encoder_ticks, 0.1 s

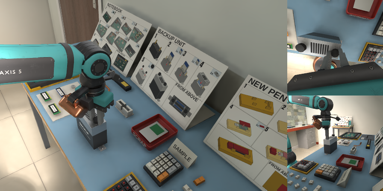R joints 22 -5 108 0 77 156, 563 -201 131, 0 0 -100, 4 -100 0, 23. Camera 186 -557 651, 70 35 -63, 50 -86 8
2296,1992,3277,2047,2921,3822,23

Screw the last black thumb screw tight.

2296,1993,3275,2047,2923,3827,40
